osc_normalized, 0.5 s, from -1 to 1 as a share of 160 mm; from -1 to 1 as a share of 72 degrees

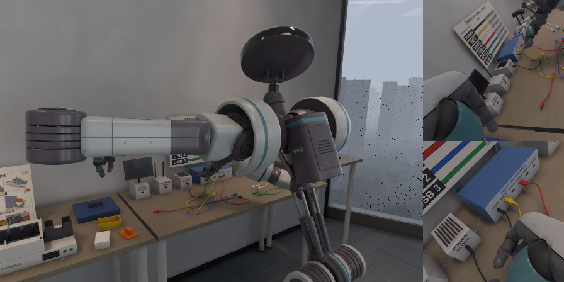R 733 -72 923, 44 67 -60, 53 -73 -43, 7, tips 24 38 134, 26 78 135, 9 54 93. L 599 485 1086, 15 -10 -98, -60 78 -17, 9, tips 21 -37 153, 23 -79 155, 9 -54 93. Base. Camera -573 737 1425, 81 -55 -18, -56 -83 0

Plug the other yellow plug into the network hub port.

[-0.384, -0.068, -0.044, -0.193, -0.123, 0.448, 0.88, 0.000, 0.000, 0.000, 0.000, 0.000, 0.000, 0.000, 0.000, 0.000, 0.000, 0.000, 0.000, 0.000, 0.000, 0.000, 0.84, 0.000, 0.000, 0.000, 0.000, 0.000, 0.000, 0.000, 0.000, 0.000, 0.000, 0.000, 0.000]
